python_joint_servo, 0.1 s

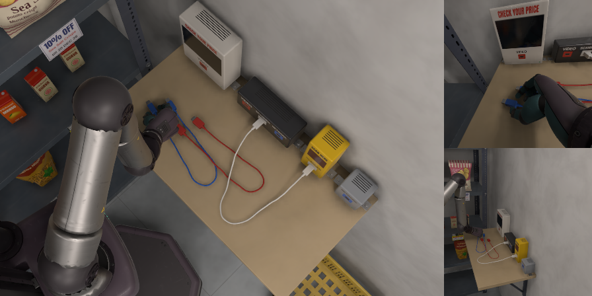R joints -33 49 0 129 -9 -53 57, 407 302 23, 1 68 -73, 100 -1 0, 13, tips 15 27 124, 15 66 125, 6 44 74, -10 41 66, -21 39 60. Torso joints 733. Camera 269 -247 1275, 18 27 -95, 83 -56 0
arm.servo_j([-0.571, 0.861, 0.006, 2.253, -0.148, -0.917, 0.997])
arm.gripper.move(0.013)
arm.move_thumb(0.015, 0.027, 0.124)
arm.move_index(0.015, 0.066, 0.125)
arm.move_middle(0.006, 0.044, 0.074)
arm.move_ring(-0.010, 0.041, 0.066)
arm.move_little(-0.021, 0.039, 0.060)
torso.move(0.733)

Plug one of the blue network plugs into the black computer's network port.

arm.servo_j([-0.582, 0.901, 0.011, 2.231, -0.128, -0.934, 0.989])
arm.gripper.move(0.014)
arm.move_thumb(0.014, 0.026, 0.124)
arm.move_index(0.015, 0.067, 0.125)
arm.move_little(-0.021, 0.040, 0.059)
